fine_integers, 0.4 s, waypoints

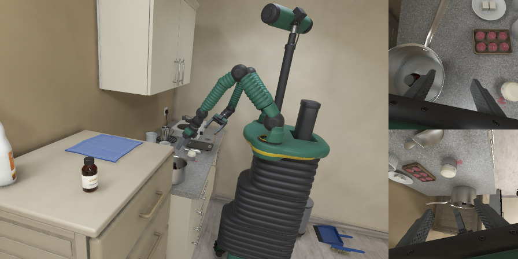R 443 -177 218, 43 74 -52, -90 30 -32, 82. L 572 135 179, 43 -5 -90, -22 -97 -5, 72. Base. Camera 224 1412 723, 20 -93 -31, -97 -24 10
44256,-17707,21849,-14020,16249,3907,8200,57221,13456,17884,-30425,3546,-6882,7191,0,0,0

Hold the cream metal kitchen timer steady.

47643,-12519,12579,-8802,17892,4218,8200,54931,-1398,17172,-30319,8023,-1703,7591,5,15,0
